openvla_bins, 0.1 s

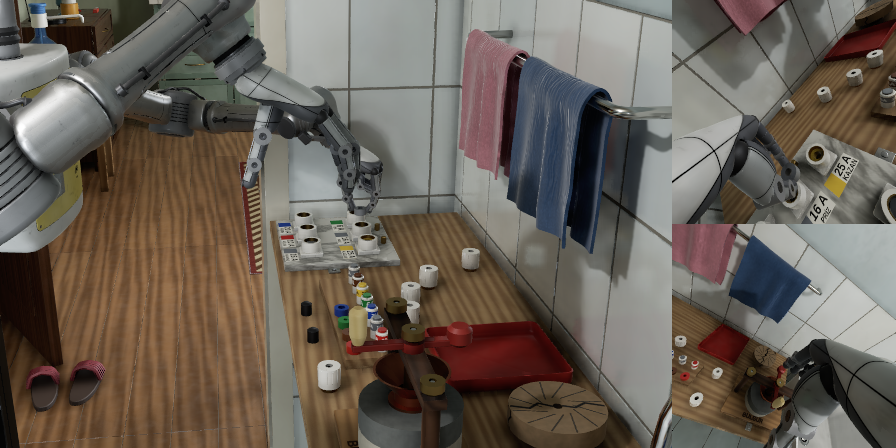R -47 -59 1083, 0 94 35, 100 2 -4, 104, tips 9 -10 133, 25 112 135, 7 113 135, -11 113 131. L 54 -39 1865, 0 94 35, -96 -9 25, 11, tips 15 -31 134, 17 -68 135, 7 -49 68, -11 -46 60. Base. Camera 1492, 0 -94 -35

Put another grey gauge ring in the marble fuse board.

128 128 128 128 128 128 255 128 128 128 128 128 128 128 128 128 128 128 128 129 132 134 128 128 128 0 128 128 128 128 128 128 128 128 128 128 128 128 128 128 128
